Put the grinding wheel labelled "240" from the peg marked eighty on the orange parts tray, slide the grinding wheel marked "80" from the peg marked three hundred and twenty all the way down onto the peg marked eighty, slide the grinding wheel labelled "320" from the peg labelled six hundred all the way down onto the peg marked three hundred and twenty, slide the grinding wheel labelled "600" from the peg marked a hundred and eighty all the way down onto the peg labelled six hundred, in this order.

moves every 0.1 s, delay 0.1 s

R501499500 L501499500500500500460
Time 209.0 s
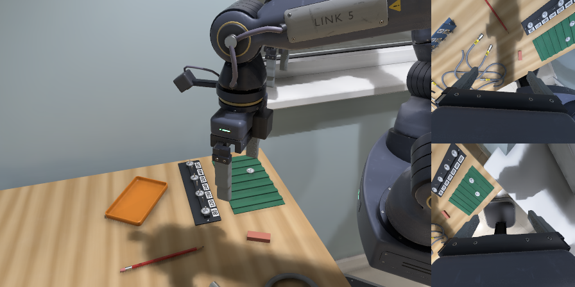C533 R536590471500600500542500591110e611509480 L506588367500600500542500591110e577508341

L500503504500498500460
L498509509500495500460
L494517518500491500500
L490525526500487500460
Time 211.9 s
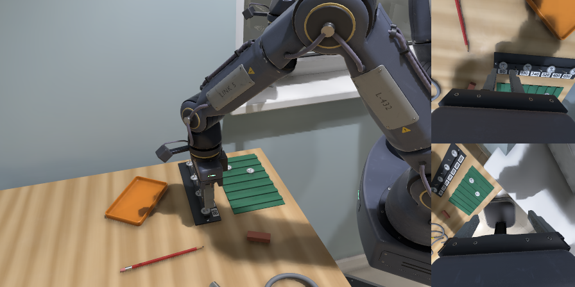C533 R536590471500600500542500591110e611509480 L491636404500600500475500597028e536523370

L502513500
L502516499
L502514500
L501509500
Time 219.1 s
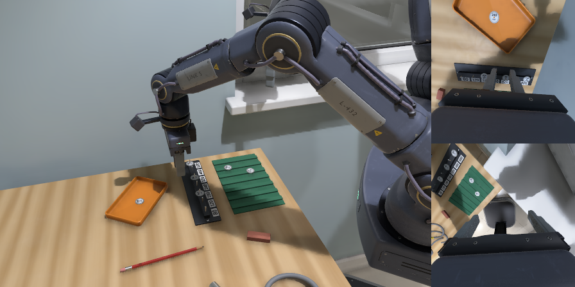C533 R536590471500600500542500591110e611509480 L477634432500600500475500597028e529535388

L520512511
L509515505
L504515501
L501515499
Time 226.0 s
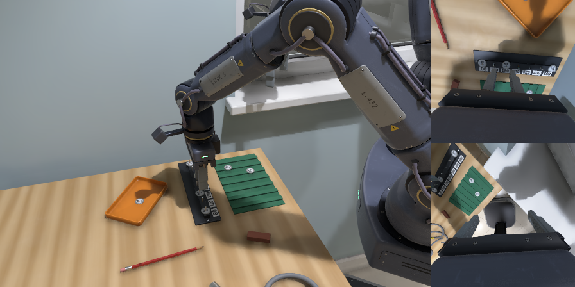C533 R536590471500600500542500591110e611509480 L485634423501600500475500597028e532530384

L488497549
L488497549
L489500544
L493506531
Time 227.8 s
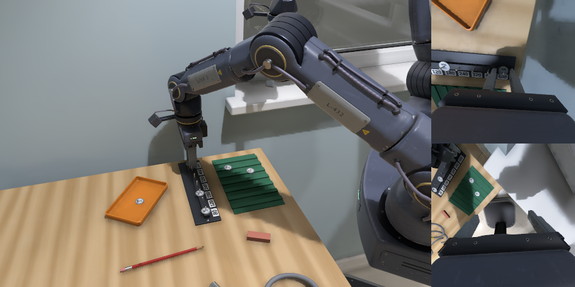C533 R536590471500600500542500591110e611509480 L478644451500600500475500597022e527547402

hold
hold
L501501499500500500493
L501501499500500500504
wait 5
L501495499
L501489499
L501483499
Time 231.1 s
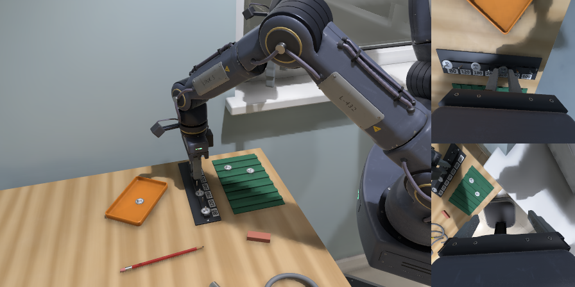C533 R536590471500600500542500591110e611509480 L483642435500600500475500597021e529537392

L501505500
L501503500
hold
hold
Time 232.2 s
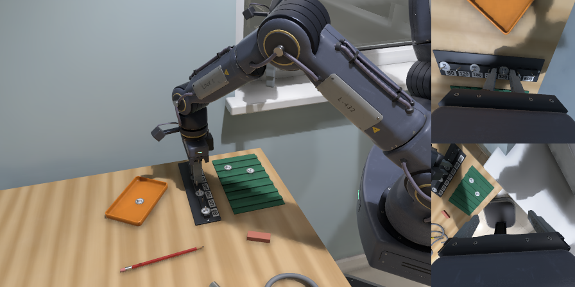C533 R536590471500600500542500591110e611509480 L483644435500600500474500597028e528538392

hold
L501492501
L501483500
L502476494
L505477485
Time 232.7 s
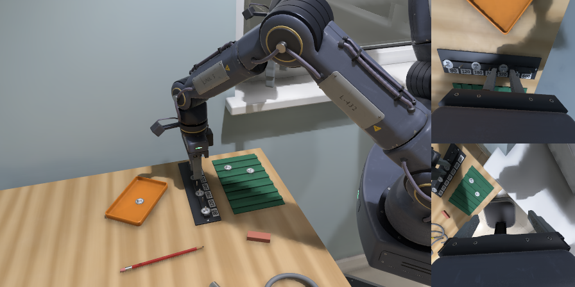C533 R536590471500600500542500591110e611509480 L483638434500600500475500597028e530534390

L508483471
L510491461
L509502468e502491478
L506511481
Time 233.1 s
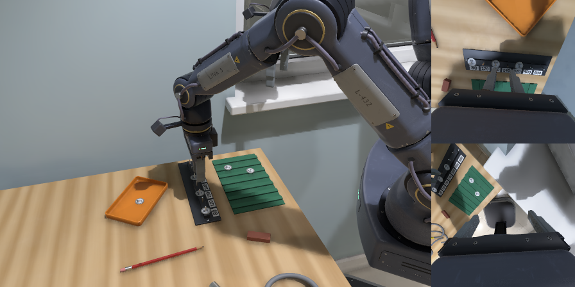C533 R536590471500600500542500591110e611509480 L486634421500600500475500597028e533528381

L503515493
L501516498
L501514499
L501514499
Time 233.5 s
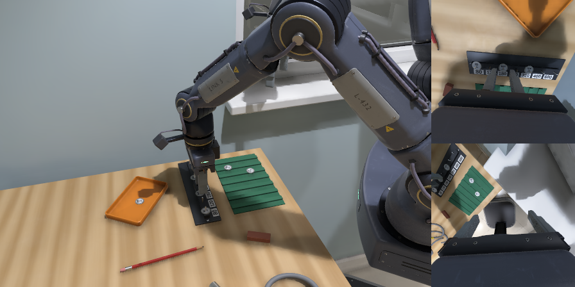C533 R536590471500600500542500591110e611509480 L486641420500600500475500597028e531530381

L501510500
L501505500
L501501500
hold
hold
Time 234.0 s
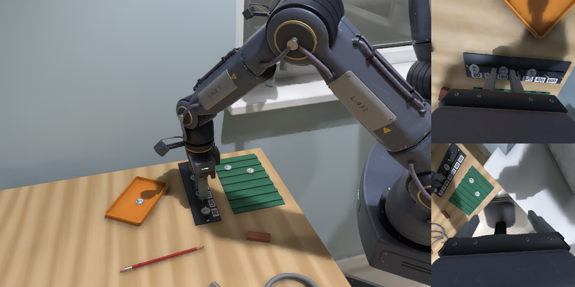C533 R536590471500600500542500591110e611509480 L486644420500600500475500597028e530531382

L501500500500500500488
hold
hold
hold
hold
hold
L501500500500500500493
L501500500500500500504
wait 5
L501494500
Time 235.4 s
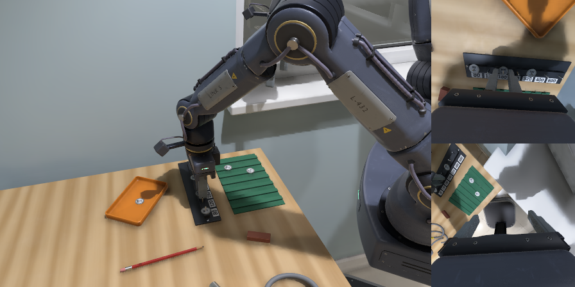C533 R536590471500600500542500591110e611509480 L486644420500600500475500597021e530531382

L501487500
L501481500
L500480503
L496484516
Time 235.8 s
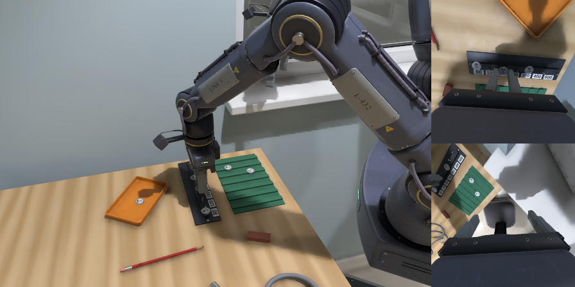C533 R536590471500600500542500591110e611509480 L486638420500600500475500597021e532529381

L493491531
L490497542
L488499547
L488500547
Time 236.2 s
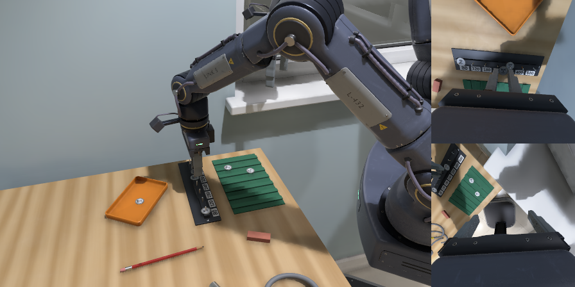C533 R536590471500600500542500591110e611509480 L482635436501600500474500597021e530534391

L490501543
L493505532
L496509520
L498508507
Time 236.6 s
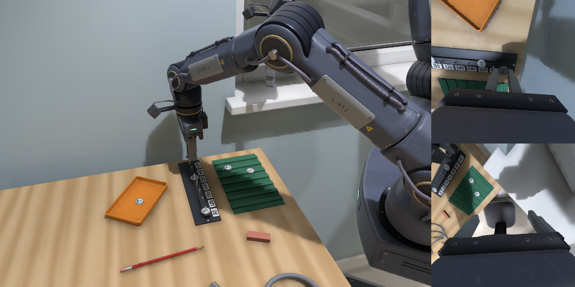C533 R536590471500600500542500591110e611509480 L479638450500600500475501597021e528543401

L500504501
L501501499
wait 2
L500501499
L500503499
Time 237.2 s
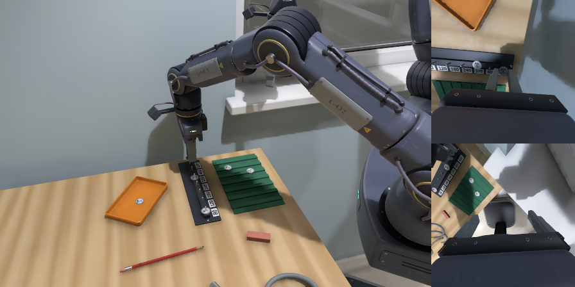C533 R536590471500600500542500591110e611509480 L478639451500600500475500597021e528544401

L501504499
L501503500
L501503500
L501504500
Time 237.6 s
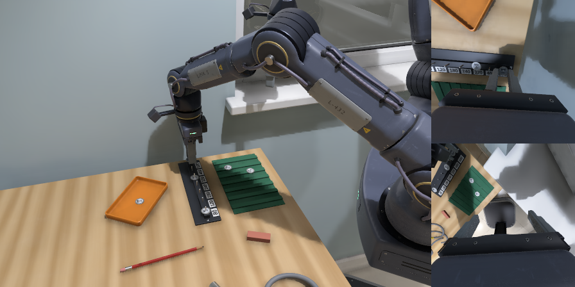C533 R536590471500600500542500591110e611509480 L478641451500600500475500597021e527545402

L501506500
L501506500
L501505500
L501503500
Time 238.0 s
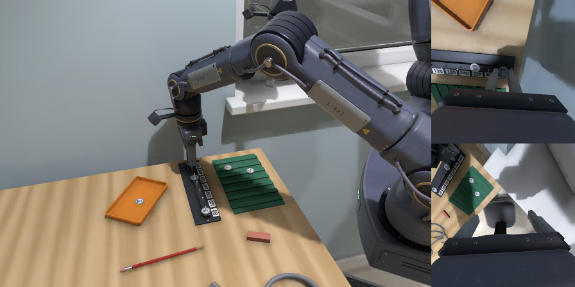C533 R536590471500600500542500591110e611509480 L478643451500600500475500597021e527546402

hold
hold
L501500500500500500510
hold
hold
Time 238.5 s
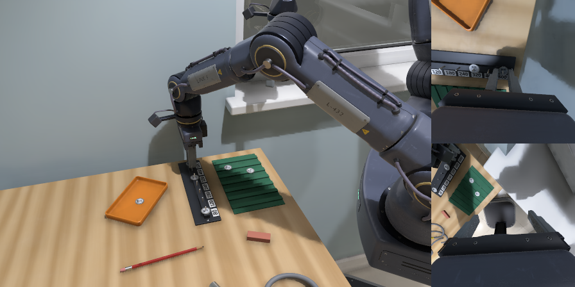C533 R536590471500600500542500591110e611509480 L478644451500600500474500597025e527546402

hold
L501498499
L501492499
L501483499
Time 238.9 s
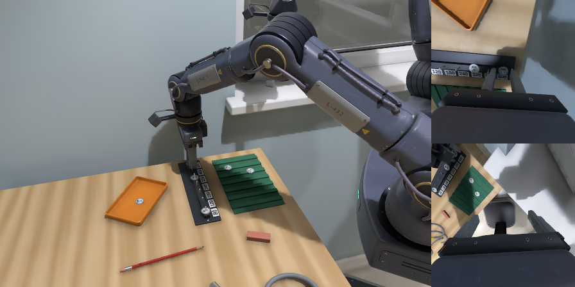C533 R536590471500600500542500591110e611509480 L478643451500600500474500597031e527546402

L501472500
L501464500
L500460499
L500459499
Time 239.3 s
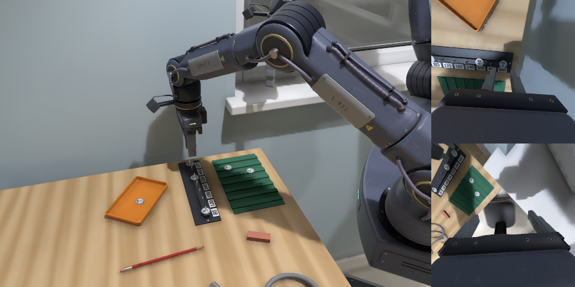C533 R536590471500600500542500591110e611509480 L478629451500600500475500597031e530540400

L501467500
L501477500
L501487499
hold
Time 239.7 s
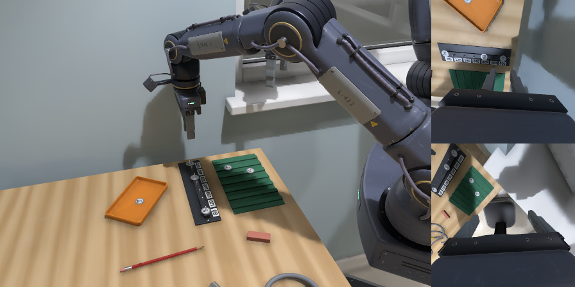C533 R536590471500600500542500591110e611509480 L478619451500600500475500597031e532536398

hold
hold
hold
hold
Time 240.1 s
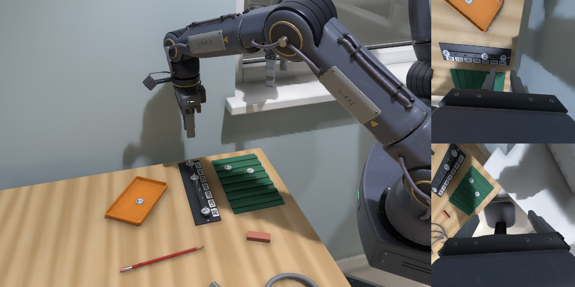C533 R536590471500600500542500591110e611509480 L478619451500600500475500597031e532536398

hold
hold
hold
hold
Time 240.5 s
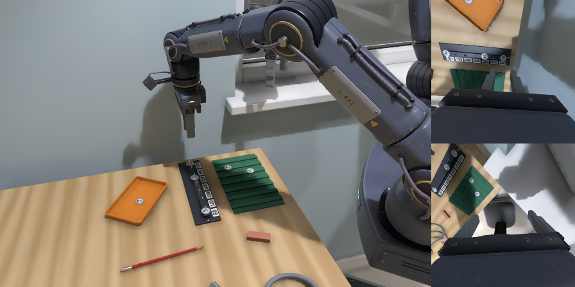C533 R536590471500600500542500591110e611509480 L478619451500600500475500597031e532536398

done
